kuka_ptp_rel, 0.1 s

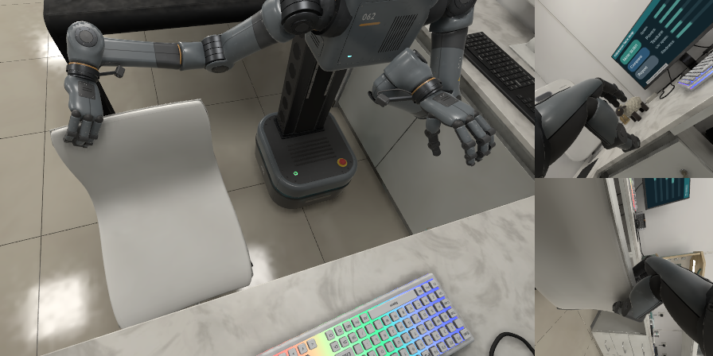R joints -26 35 84 75 -98 77 73, 160 -792 745, 30 -58 -76, 95 25 18, 23, tips 18 24 123, 25 64 126, 6 62 124, -14 59 121. L joints 35 13 -60 122 -47 -103 53, 493 0 871, 69 23 -69, -70 -3 -71, 73, tips 17 -2 123, 28 -92 125, 6 -91 125, -17 -92 121. Torso joints 414. Camera 690 -554 1353, -44 24 -87, 31 95 11

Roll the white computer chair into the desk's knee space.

R: PTP_REL {A1 0.17, A2 0.66, A3 -0.14, A4 -1.03, A5 0.25, A6 0.26, A7 -0.71}
R: GRIP(7.9)
R: SET_index({index_x -0.9, index_y -1.2, index_z -1.0})
L: PTP_REL {A1 -0.13, A2 -0.05, A3 -0.16, A4 0.06, A5 -0.05, A6 0.18, A7 0.25}
L: GRIP(72.5)
L: SET_thumb({thumb_x -0.1, thumb_y -1.0, thumb_z 0.0})
L: SET_ring({ring_x 0.2, ring_y 1.9, ring_z 0.0})
